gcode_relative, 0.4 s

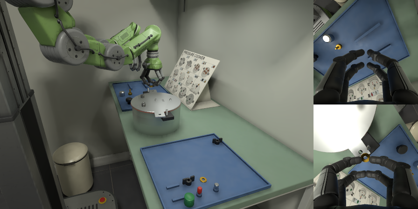R 488 144 140, 0 0 -100, -71 70 0, 14, tips 18 -15 131, 18 15 131, -18 6 130, -18 -6 130. L 476 508 149, 0 -1 -100, 60 80 0, 5, tips 19 10 147, 18 -11 147, -18 -10 147, -18 11 146. Base. Camera 205 -788 465, 28 87 -41, 95 -31 -1

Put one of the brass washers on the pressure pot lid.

T1 G91 G1 X0.8 Y0.5 Z-7.5 A0.0 B0.0 C0.0 S0.0
